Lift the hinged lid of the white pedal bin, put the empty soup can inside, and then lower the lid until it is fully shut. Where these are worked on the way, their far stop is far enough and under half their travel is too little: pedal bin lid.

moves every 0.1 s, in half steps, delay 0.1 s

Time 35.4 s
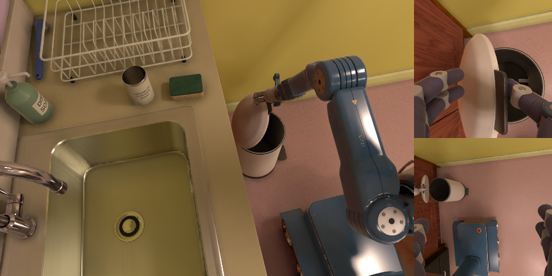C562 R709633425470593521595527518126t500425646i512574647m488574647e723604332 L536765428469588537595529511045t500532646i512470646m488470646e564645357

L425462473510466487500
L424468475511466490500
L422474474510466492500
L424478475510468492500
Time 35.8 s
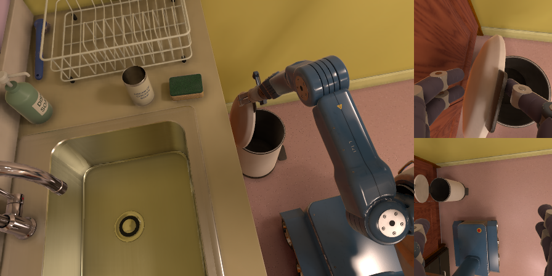C562 R709633425470593521595527518126t500425646i512574647m488574647e723604332 L519758425469588536592518535045t500532646i512470646m488470646e551641352

L429484477510470493500
L439490479508472497500
L452494481505478498500
L462496483505482498500
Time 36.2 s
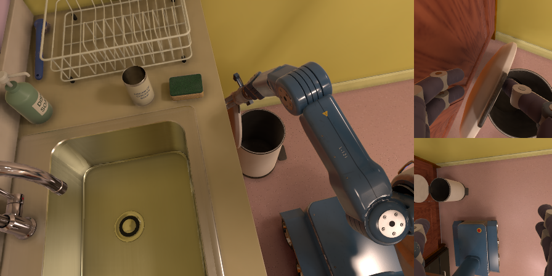C562 R709633425470593521595527518126t500425646i512574647m488574647e723604332 L506755422466587535584512554045t500532646i512470646m488470646e543642348

L472498485503486499500
L478498486502488501500t500501500
hold
L498498490
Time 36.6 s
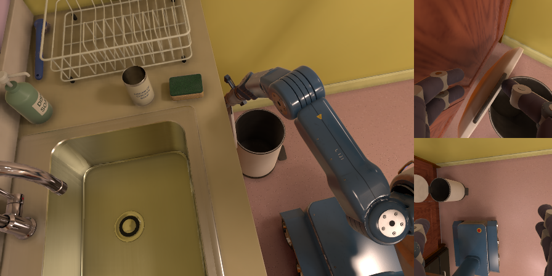C562 R709633425470593521595527518126t500425646i512574647m488574647e723604332 L500755421464587533579510560045t500532646i512470646m488470646e540643347

hold
hold
hold
hold
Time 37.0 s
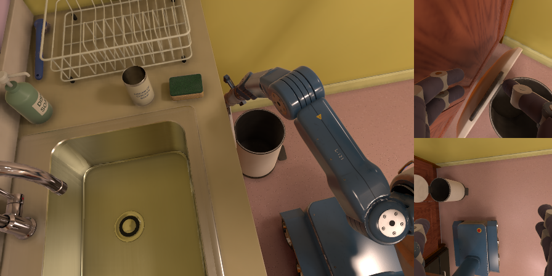C562 R709633425470593521595527518126t500425646i512574647m488574647e723604332 L500755421464587533579510560046t500532646i512470646m488470646e540643347

L505498489
L507500490
hold
hold
hold
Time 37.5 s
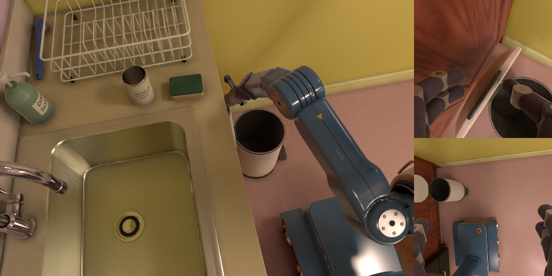C562 R709633425470593521595527518126t500425646i512574647m488574647e723604332 L501755422464587533579510560046t500532646i512470646m488470646e541643347

L500478489501500498500t500512500i500487500m500487500
L500458489t500523500i500476500m500476500
L504442491501498498500
L510434492i500487500m500487500
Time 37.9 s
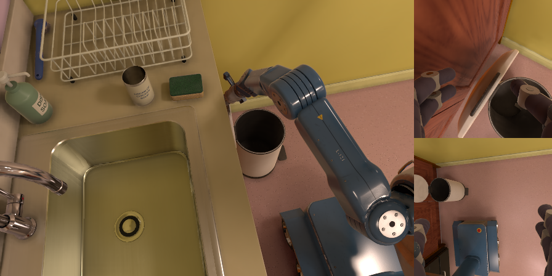C562 R709633425470593521595527518126t500425646i512574647m488574647e723604332 L501749422465587533579509560083t500551646i512451647m488451647e540638344

L522418495499496497500
L536408494499494497500
L543400493499494497500
L543394493499494497500
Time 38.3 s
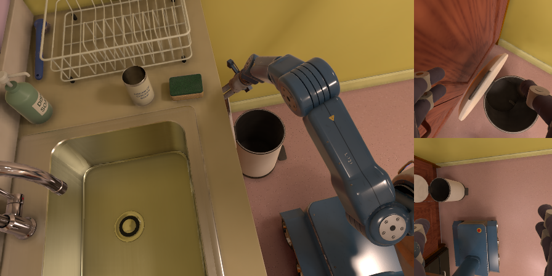C562 R709633425470593521595526518126t500425646i512574647m488574647e723604332 L507730422466588532577507563091t500555646i512446647m488446647e545626338

L538394489502494496500
L533396484502494496500
L528392482500492496500
L522390479500492496500
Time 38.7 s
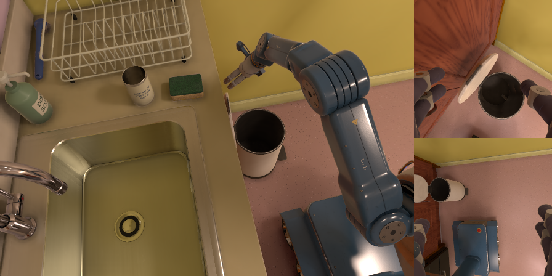C562 R709633425470593521595526518126t500425646i512574647m488574647e723604332 L515707420467589531575505567092t500555646i512446647m488446647e552613329

L513392475501494498500
L504394471501494498500
L489394466501492498500
L473398462501492498500
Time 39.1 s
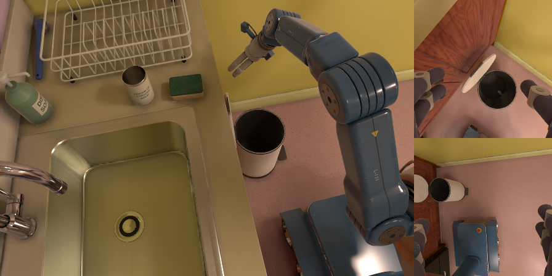C562 R709633425470593521595527518126t500425646i512574647m488574647e723604332 L516685415467589531571503570092t500555646i512446647m488446647e554605318

L453406457501494498500
L439416455500494500500
L427426452498492499500
L423436452498492499500
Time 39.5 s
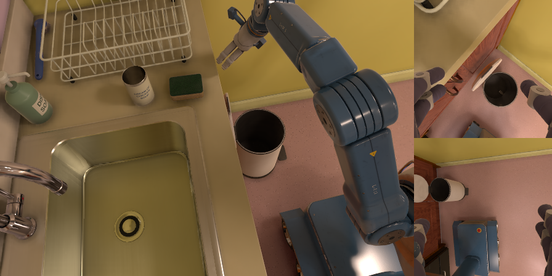C562 R709633425470593521595527518126t500425646i512574647m488574647e723604332 L504667406467590529568501573092t500555646i512446647m488446647e547604308

L418442452500492500500
L411448449500492500500
L407452447500492500500
L407458447499492502500
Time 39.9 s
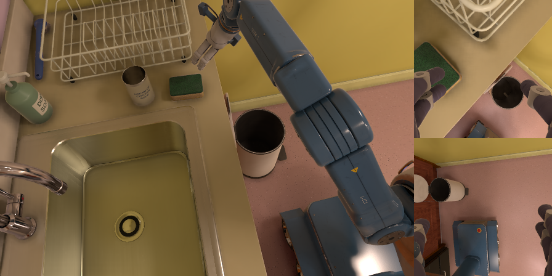C562 R709633425470593521595527518126t500425646i512574647m488574647e723604332 L486656397467590528565500576092t500555646i512446647m488446647e538607301

L407462447499492502500
L410466446499492502500
L408470446501492503500
L408472446501490503500
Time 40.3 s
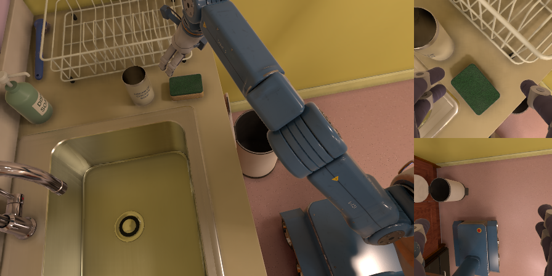C562 R709633425470593521595527518126t500425646i512574647m488574647e723604332 L466649387465590527561500579092t500555646i512446647m488446647e530612300

L413476445501490503500
L425480451503492503500
L446486460502494505500
L466492469
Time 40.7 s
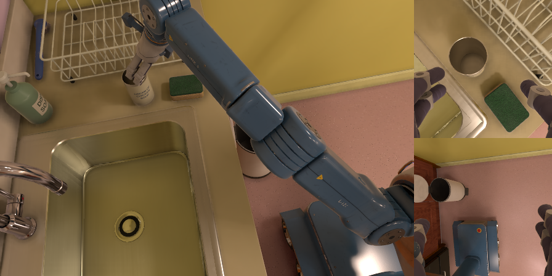C562 R709633425470593521595527518126t500425646i512574647m488574647e723604332 L449644378463589526557499582092t500555646i512446647m488446647e525618303

L485496480
hold
hold
hold
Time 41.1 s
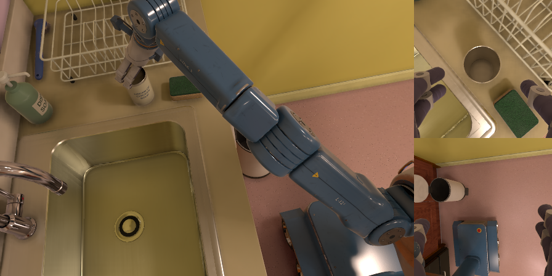C562 R709633425470593521595527518126t500425646i512574647m488574647e723604332 L447643376462589526556500583092t500555646i512446647m488446647e524619304

L500520496500498500500t500496500i500504500m500504500
L493538501t500492500
L488550503t500497500
L485552504499500497500t500493500i500505500m500505500
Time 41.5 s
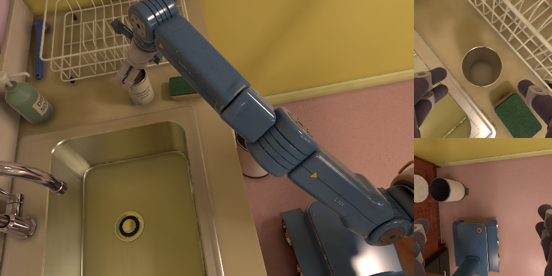C562 R709633425470593521595527518126t500425646i512574647m488574647e723604332 L444650378462589525556500583083t500550646i512450647m488450647e522621304

L485548504t500501500i500501500m500501500
L488544503t500496500i500505500m500505500
L491540500t500503500i500498500m500498500
L495532498i500498500m500498500
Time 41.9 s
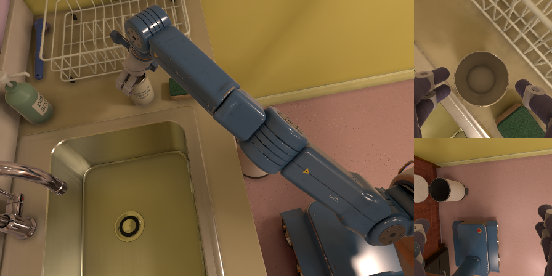C562 R709633425470593521595527518126t500425646i512574647m488574647e723604332 L440659380463589525556500583078t500548646i512453647m488453647e520625308

L500518496
L505508494
hold
hold
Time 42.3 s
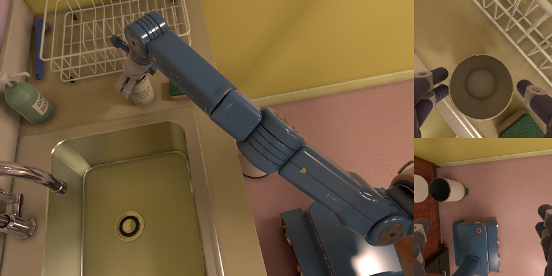C562 R709633425470593521595527518126t500425646i512574647m488574647e723604332 L439661381463589525556500583083t500551646i512450647m488450647e520626308

hold
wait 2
L508502488
hold
hold
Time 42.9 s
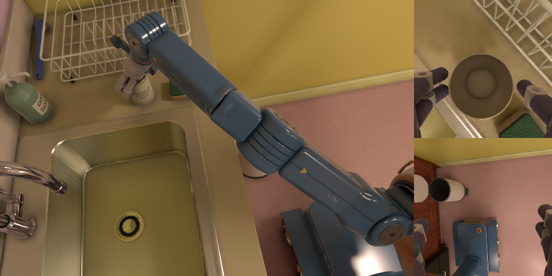C562 R709633425470593521595527518126t500425646i512574647m488574647e723604332 L440661381463589525556500583083t500551646i512450647m488450647e519626308

hold
Lt500493500i500505500m500505500
Lt500487500i500512500m500512500
hold
Li500510500m500510500
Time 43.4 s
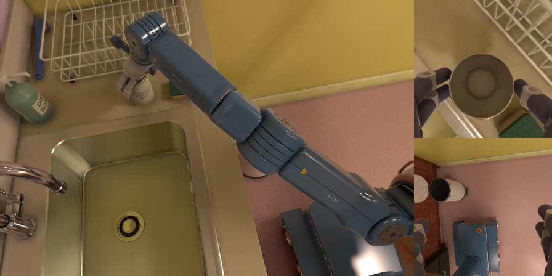C562 R709633425470593521595527518126t500425646i512574647m488574647e723604332 L440661381463589525556500583064t500540646i512459647m488459647e519626308

Lt500497500i500505500m500505500
Lt500499500i500501500m500501500
Lt500494499i500503499m500502499
Lt500490498i500505499m500505499
hold
Lt500490498i500508499m500508499
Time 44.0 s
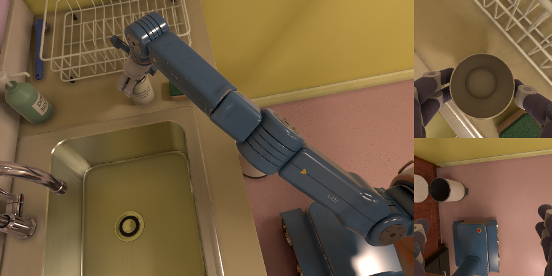C562 R709633425470593521595527518126t500425646i512574647m488574647e723604332 L440661381463589525556500583059t500538645i512461647m488462646e519626308

Lt500491499
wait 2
L508482488503498503500
L512462488504500506500
L520448489504500506500
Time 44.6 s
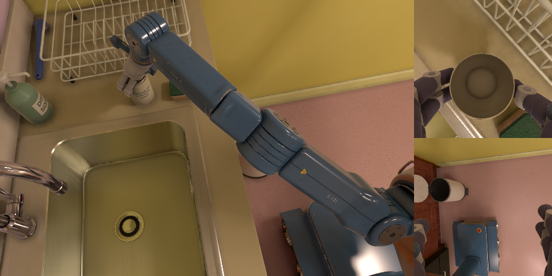C562 R708633425470593521595526518126t500425646i512574647m488574647e723604332 L439659381461588526556500583059t500538645i512462646m488462646e520624307

L529448493505502504500
L554452502502506501500
L581460510500508496500
L600462516499510493500
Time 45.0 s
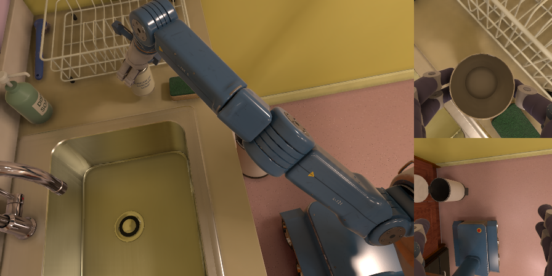C562 R708633425470593521595526518126t500425646i512574647m488574647e723604332 L447648382460587529558500581059t500538645i512462646m488462646e525618303

L606466517499512493500
L606474519499512493500
L604482523499512493500
L604492527499512493500
